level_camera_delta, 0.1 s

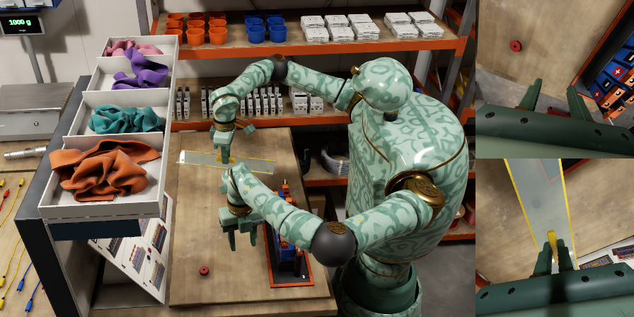R -52 894 1165, 0 100 0, -20 0 -98, 12. L -1 936 841, 3 100 -7, 96 -1 28, 46. Base. Camera 1077, -1 61 79, 100 2 0

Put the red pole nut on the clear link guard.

R529489467500461499495 L445528499505488503500 B500500500
